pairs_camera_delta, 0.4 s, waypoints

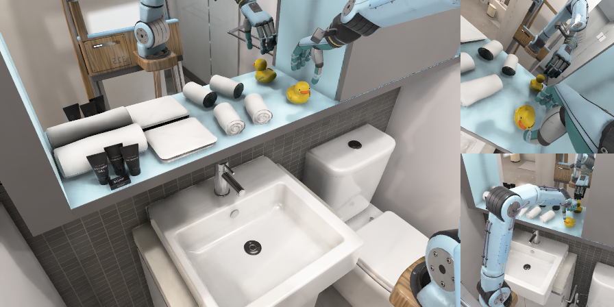R 216 -234 947, -4 69 72, -54 -62 56, 64, tips 15 7 124, 21 86 125, 4 86 125, -12 87 122, -27 87 110. Camera 1673, 0 -78 -62

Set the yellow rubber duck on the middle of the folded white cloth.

position x=+0 y=+34 z=+39 grip=-1 thumb thumb_x=+1 thumb_y=+0 thumb_z=+0 index index_x=+0 index_y=+0 index_z=+0 middle middle_x=+0 middle_y=+0 middle_z=+0 ring ring_x=+0 ring_y=+0 ring_z=+0 little little_x=-1 little_y=+2 little_z=+0
